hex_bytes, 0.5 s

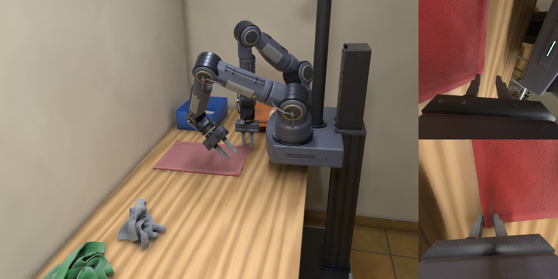R 145 785 1642, 0 100 0, -96 0 28, 24. L 54 731 1438, 63 71 -31, 70 -70 -15, 34. Base. Camera 809, -2 41 91, 100 5 0

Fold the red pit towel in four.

7FE7B874A800800800BD97F17FC6A4831807801B0A800800800
